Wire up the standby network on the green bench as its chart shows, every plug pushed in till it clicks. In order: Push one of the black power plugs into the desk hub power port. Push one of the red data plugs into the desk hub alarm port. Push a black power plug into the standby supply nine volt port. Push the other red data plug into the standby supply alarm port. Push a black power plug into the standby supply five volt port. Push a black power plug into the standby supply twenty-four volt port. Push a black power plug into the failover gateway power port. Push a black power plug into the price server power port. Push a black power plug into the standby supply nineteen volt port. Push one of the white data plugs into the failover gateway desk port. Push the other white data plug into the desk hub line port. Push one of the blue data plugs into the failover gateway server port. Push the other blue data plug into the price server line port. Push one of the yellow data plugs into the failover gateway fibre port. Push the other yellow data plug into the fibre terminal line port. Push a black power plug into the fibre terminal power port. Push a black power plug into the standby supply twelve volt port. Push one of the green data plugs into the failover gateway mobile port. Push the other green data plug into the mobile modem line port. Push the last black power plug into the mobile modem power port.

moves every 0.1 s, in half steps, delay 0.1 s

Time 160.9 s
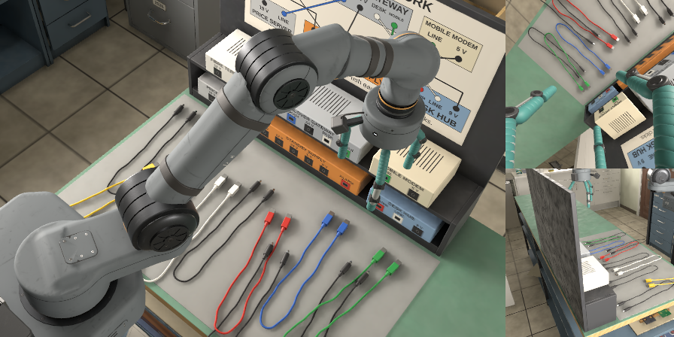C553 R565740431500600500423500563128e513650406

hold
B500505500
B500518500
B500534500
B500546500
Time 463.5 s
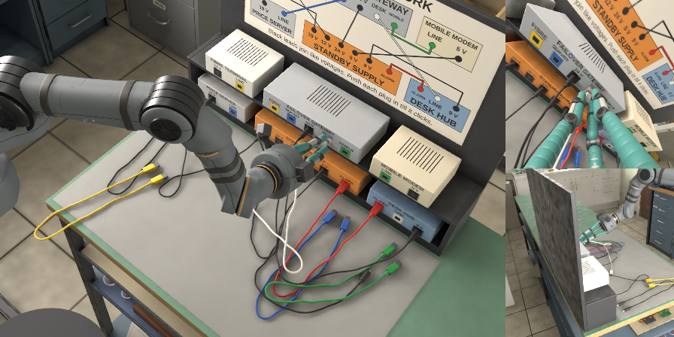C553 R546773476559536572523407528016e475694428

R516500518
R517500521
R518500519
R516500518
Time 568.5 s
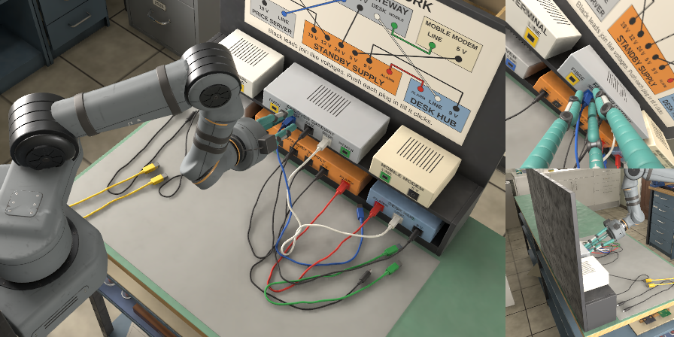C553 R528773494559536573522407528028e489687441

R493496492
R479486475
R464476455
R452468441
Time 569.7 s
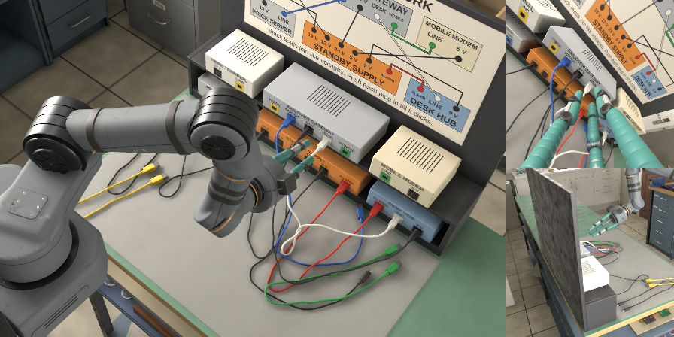C553 R540766461556535575521406528028e498680405

R572532447502498501500
R569548455
R564560461500498500500
R558566465
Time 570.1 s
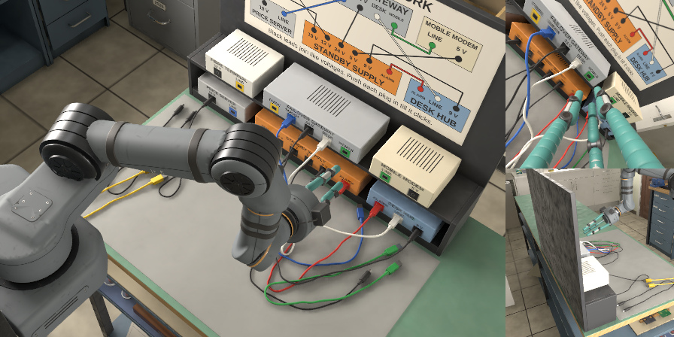C553 R553773451555534576521406528029e504687398

R551574471499500497500
R536580479
R521574488500502500500
R509558495
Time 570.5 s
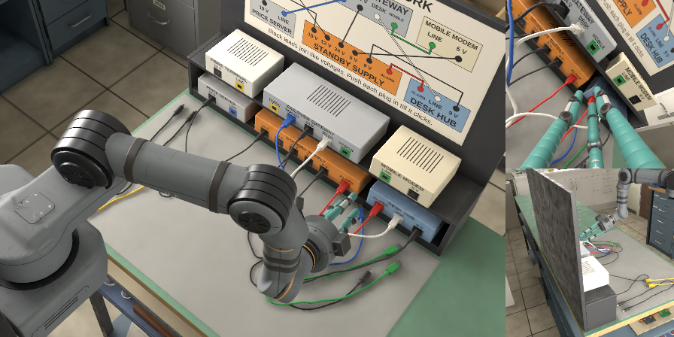C553 R563791445554533578519406527029e512708391

R503538499
R500518500
R499506502
hold
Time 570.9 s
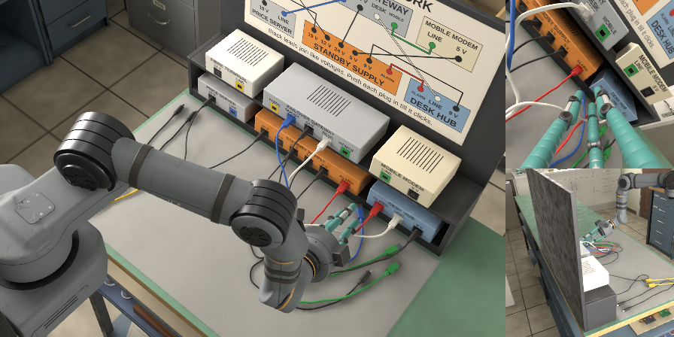C553 R563797445554534577520406527029e512713391

hold
R500500500
hold
R501502503500500500479
R507504508500498500500
R512508512
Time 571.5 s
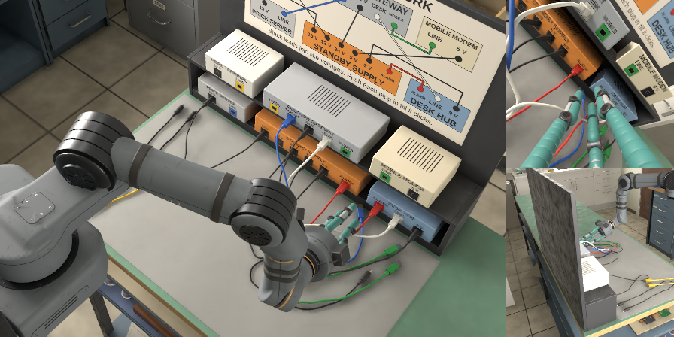C553 R563797445554534577520406528028e512713392

R514510513
R511508514
R512506512500498500500
R514508513
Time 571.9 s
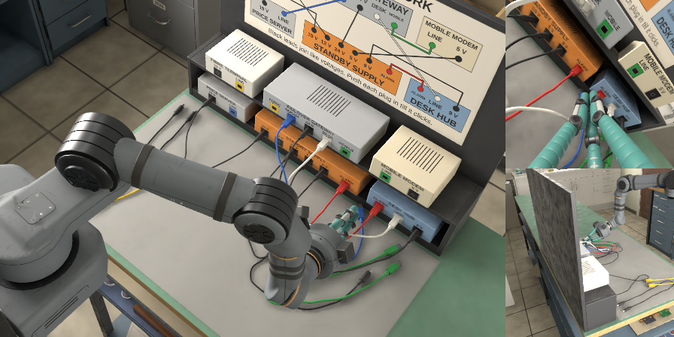C553 R566798449553534578519406528005e513716395

R514510513
R511508514
R512506512498500499500
R512508512498498499500
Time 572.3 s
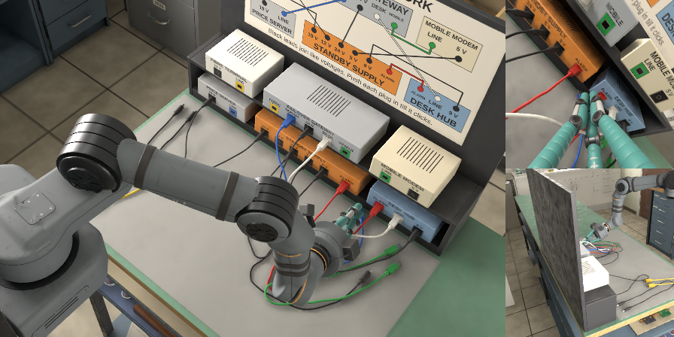C553 R569800451553534578519406528005e514718397

R514508513
R512510512
R510512511500500500500
R508514510
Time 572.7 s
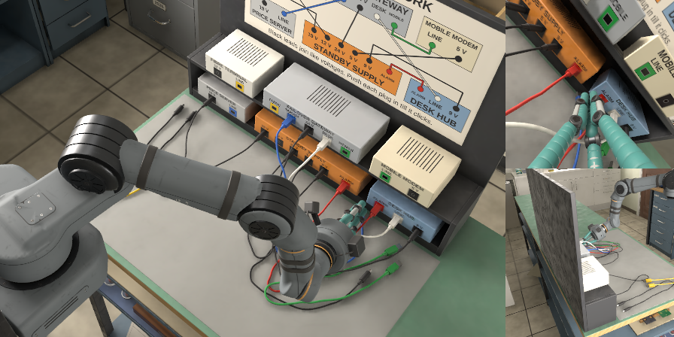C553 R571802454552534579519406528005e515720399

R506516507
R505518504
R505520504
R503516503
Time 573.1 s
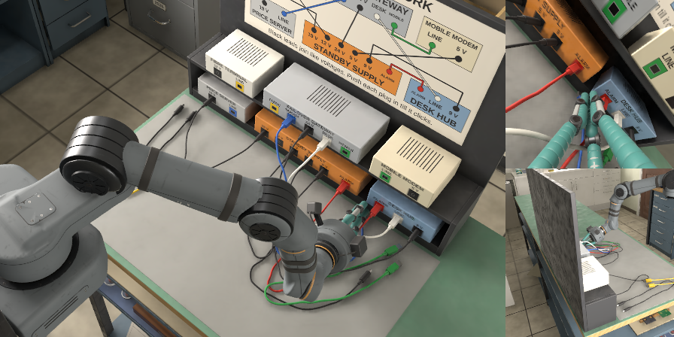C553 R573805456551534579518406528005e515724400

R496508498499504502500
R492506494497506501500
R490506493497508501500
R488506492499508502500
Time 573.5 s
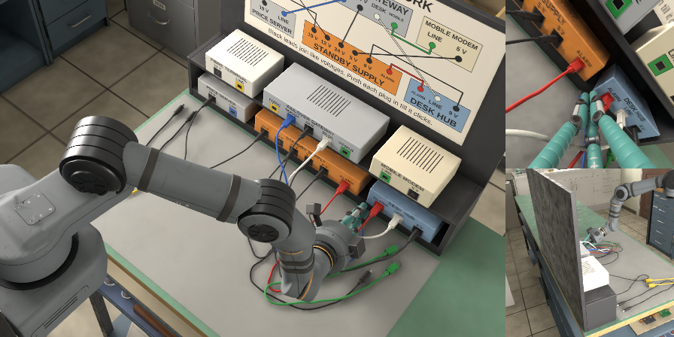C553 R572807455554534577519406528005e514725401

R486506492499506502500
R488506492499506502500
R487506494499508502500
R487506494499508502500
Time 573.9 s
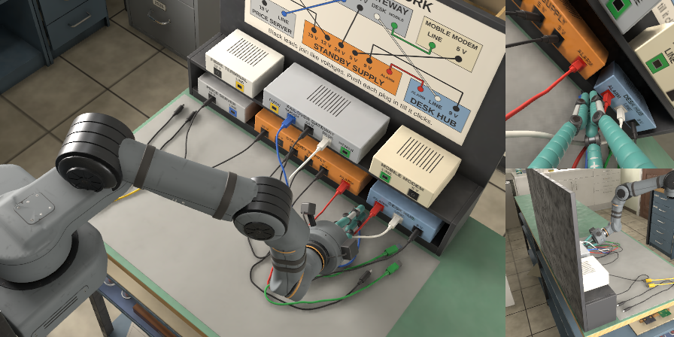C553 R571807454558533574520406526005e512725402

R485506493499506502500
R486506492499506502500
R486506492498506504500
R488506492497506503500
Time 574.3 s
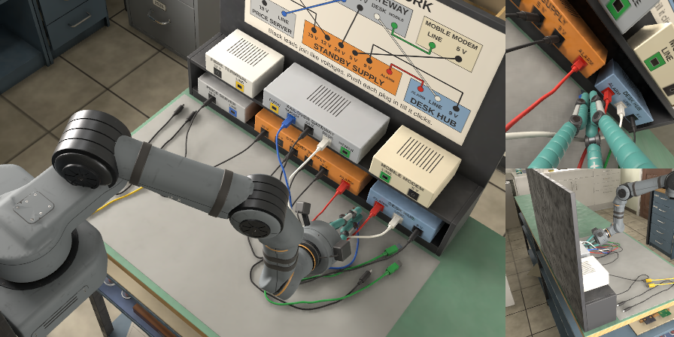C553 R569807453562533571521406525005e511724402

R487506494499508502500
R487506494499508502500
R488506492499506502500
R488504492499506502500
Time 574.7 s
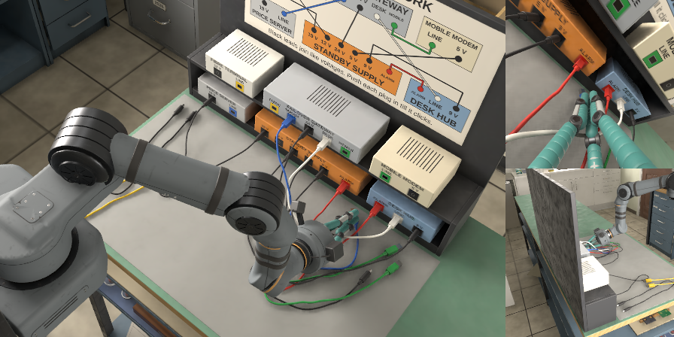C553 R567807451566533567523406524005e509723403

R488504492499508502500
R488494492499506502500
R492472494
R492456488500494500523
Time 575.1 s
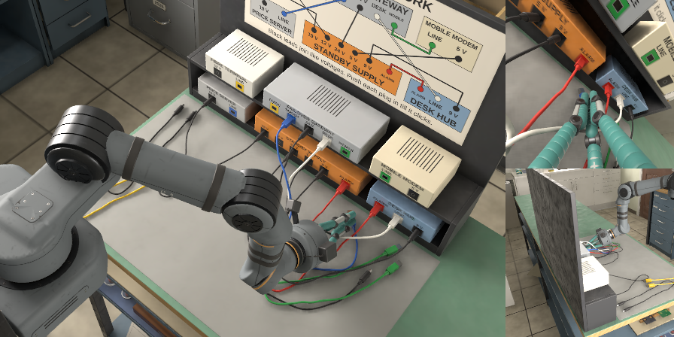C553 R565807450569534564525406523005e508722403

R484462473500482500500
R478476457500474500500
R474486451502470501500e520488412
R475490453502472501500e519494421
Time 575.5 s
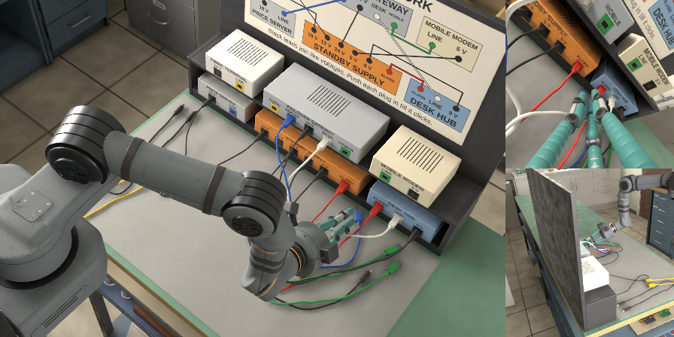C553 R562799445562534570522406526018e509714394

R479494464500476500500
R484496477500484500500
R492498490500492500500
R497500497
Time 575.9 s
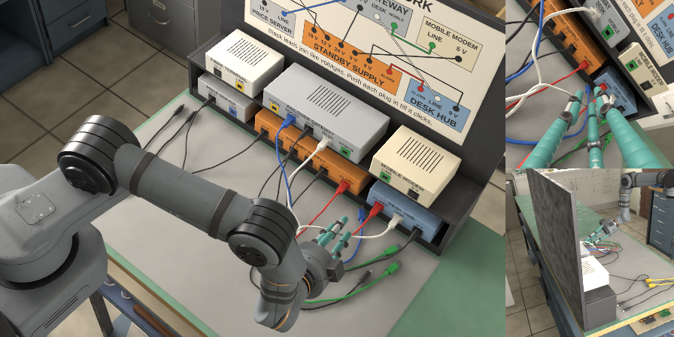C553 R557797437549534580518406529028e512713381

hold
hold
R503498508500500500507
R509498515500502500500
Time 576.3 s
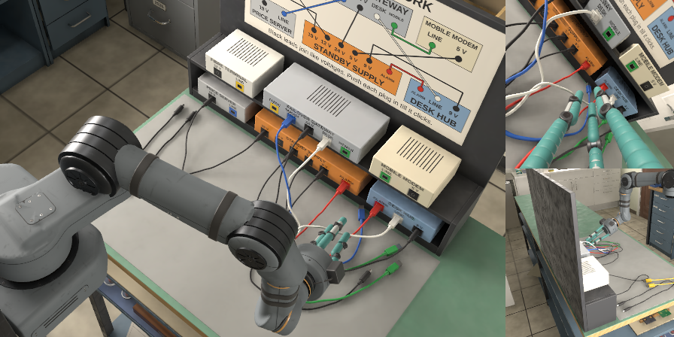C553 R557797437549534580517406529028e512713381

R512500521
R512500521500502500500
R511498520500502500500
R511498518
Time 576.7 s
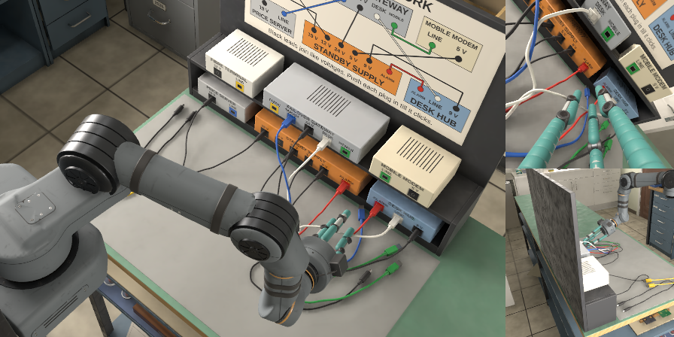C553 R560797441550534580518406529035e512713385

R511498520500502500500
R511498520500504500500
R511498520
R510500518500502500500
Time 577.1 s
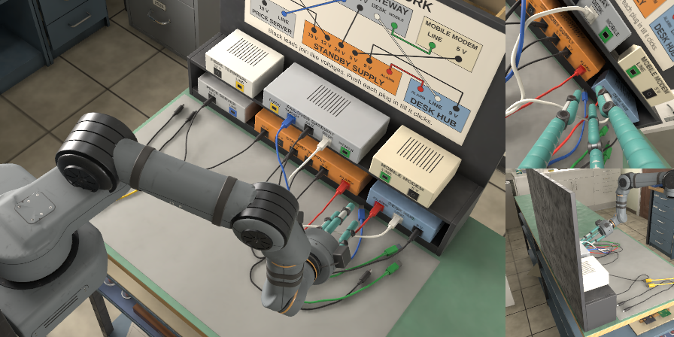C553 R562797446551534579519406529035e513713391

R511500518500502500500
R511498520
R511500520500502500500
R511502518500504500500
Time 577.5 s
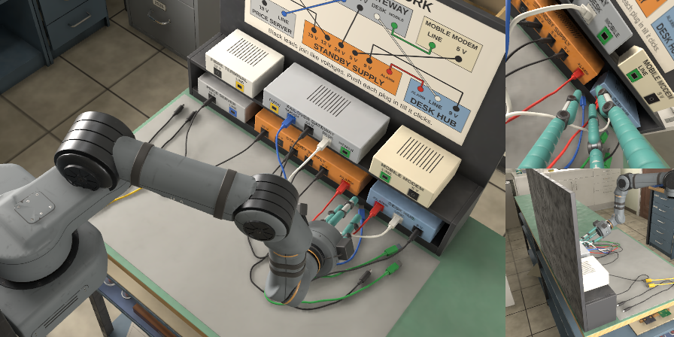C553 R564796449552534578519406529035e513713394

R510506518
R510510518
R510514516
R509514513
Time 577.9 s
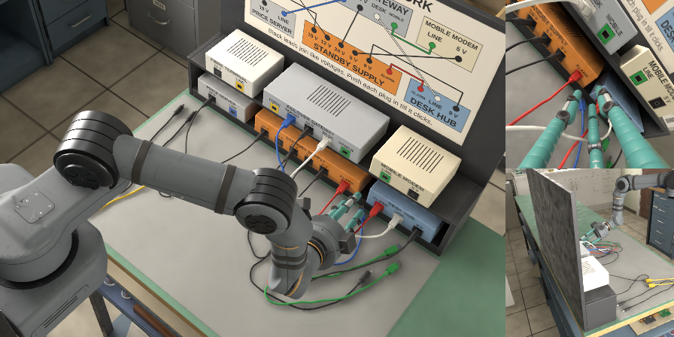C553 R567798454553534578519406528035e513715399

R509514513
R508516512
R508516510
R509518504
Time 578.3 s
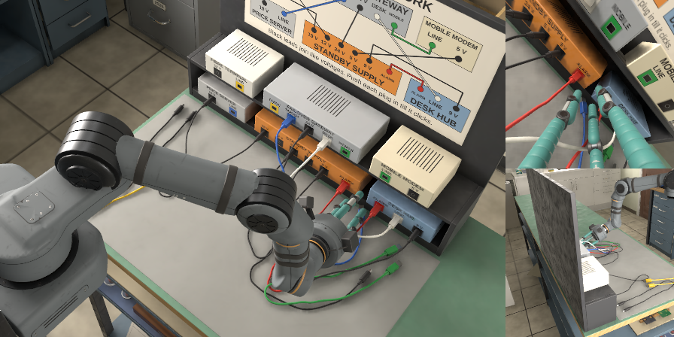C553 R569802456553534578519406528035e514719401

R512514497
R515510491
R518508490
R515512491
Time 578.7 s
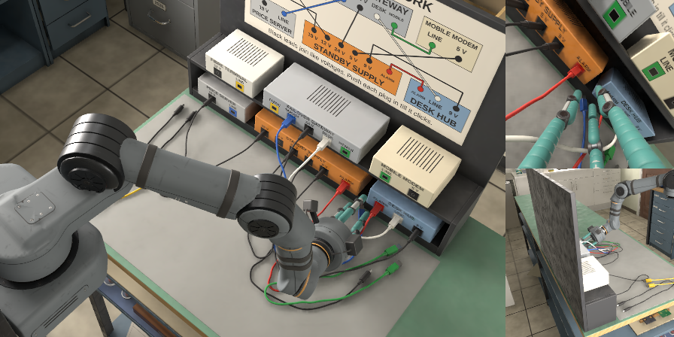C553 R571804456553534578519406528035e514722401

R511516496
R504520500
R502516501
R499512502
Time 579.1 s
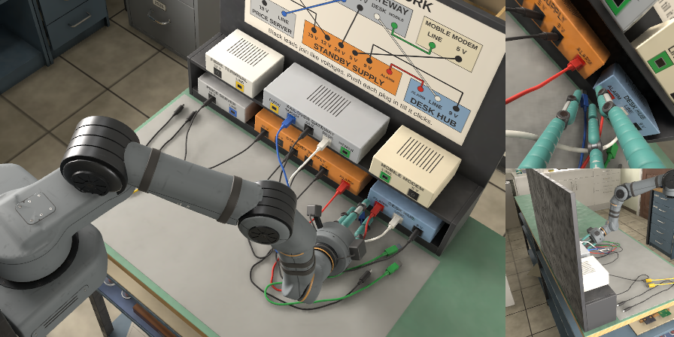C553 R573808455553534578519406528035e514726400

R499512502
R498516504
R498516504499500502466
hold
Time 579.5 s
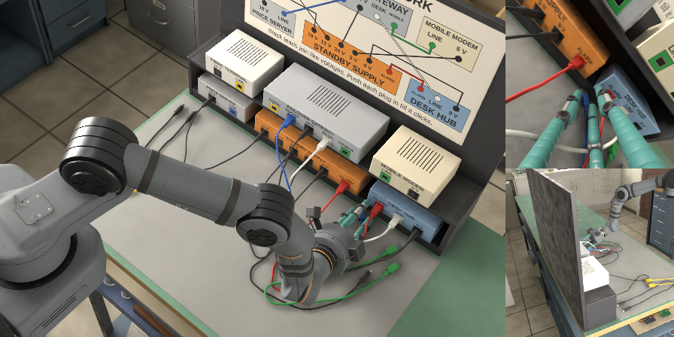C553 R573808455553533578518406527035e514727400

hold
R495514506
hold
hold
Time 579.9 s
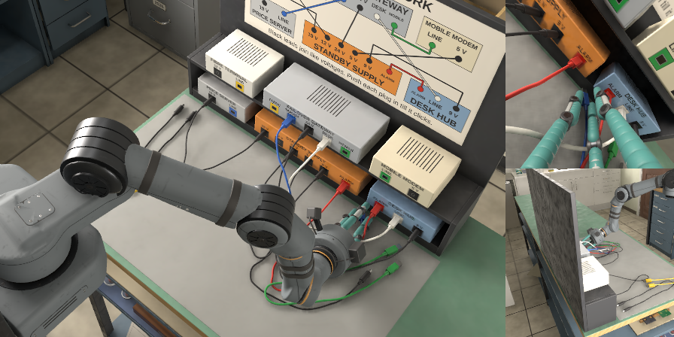C553 R573808454553533578518405527025e514728400

hold
hold
hold
hold
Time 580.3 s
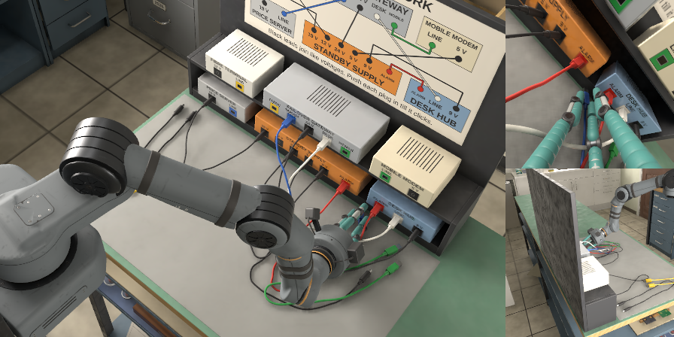C553 R572808454553533578519406527022e514728399

hold
hold
hold
hold
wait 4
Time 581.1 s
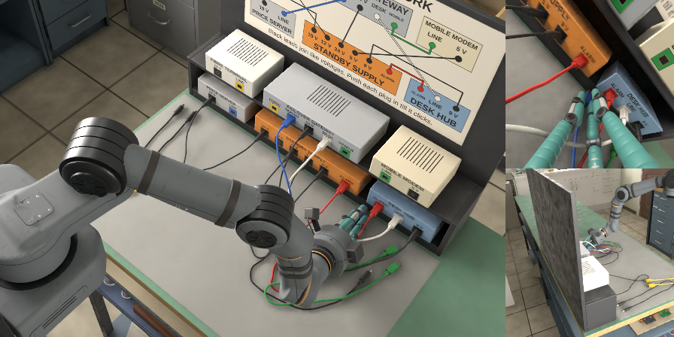C553 R572809454553534578519406528016e514728399

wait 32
R505506509
R505502509
R501496503
R492484490
R481468478
